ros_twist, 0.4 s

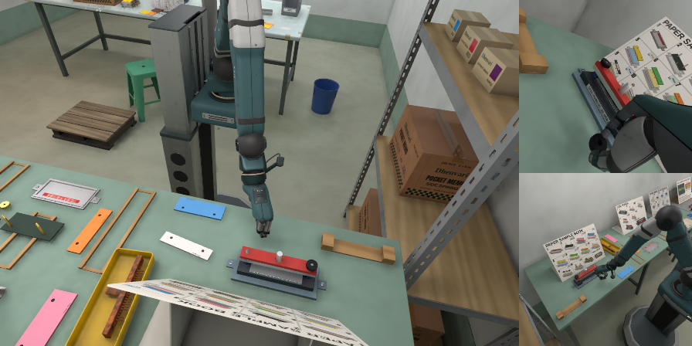R 288 -436 51, -1 0 -100, 44 -90 0, 11, tips 15 30 124, 15 67 125, 7 45 63. Base. Camera 352 -946 740, -12 72 -68, 97 22 7

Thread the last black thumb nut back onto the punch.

twist: {linear: {x: -0.005, y: -0.028, z: 0.117}, angular: {x: 0.00, y: 0.00, z: -0.05}}
gripper: {position: 0.000}
thumb: {thumb_x: 0.000, thumb_y: 0.000, thumb_z: 0.000}
index: {index_x: 0.000, index_y: 0.000, index_z: 0.000}
middle: {middle_x: 0.000, middle_y: 0.000, middle_z: 0.000}
cmd_vel: {linear: {x: 0.000, y: 0.000}, angular: {z: 0.000}}
